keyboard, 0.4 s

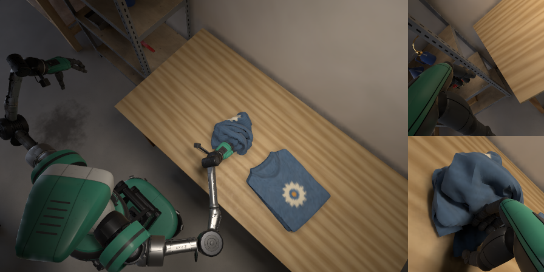R 96 1245 319, 3 100 5, 67 -5 74, 43, tips 15 18 125, 21 76 125, 4 76 125, -12 77 122, -27 78 109. L -569 929 566, 0 100 0, -68 0 -74, 96, tips 15 12 123, 21 -106 124, 4 -106 125, -13 -107 122, -28 -104 102. Base. Camera 2077, 0 95 31, 100 0 0

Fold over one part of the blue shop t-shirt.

R> f7 little 0 1 0
